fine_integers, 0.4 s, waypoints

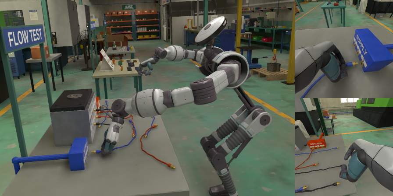R 600 -405 199, 23 50 -84, 91 -42 0, 10, tips 24 37 133, 26 80 135, 9 54 93. L 898 570 7, 48 -4 -88, 15 -98 12, 0, tips 25 -46 134, 28 -65 136, 9 -56 79. Base. Camera 756 1872 667, -7 -96 -28, -99 9 -5
60014,-40462,19939,-23110,-14840,-6855,962,2418,3698,13339,2599,7956,13518,884,5445,9345,89829,56958,746,29536,2626,7520,0,2498,-4572,13390,2824,-6492,13592,892,-5626,7864,0,0,0

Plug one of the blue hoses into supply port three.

60045,-40422,19919,-23089,-14688,-6911,1102,2426,3680,13282,2582,7943,13518,882,5473,9407,89829,56958,546,29779,3069,6682,0,2573,-5413,12988,2970,-5689,13091,895,-5624,7875,-51,-39,2
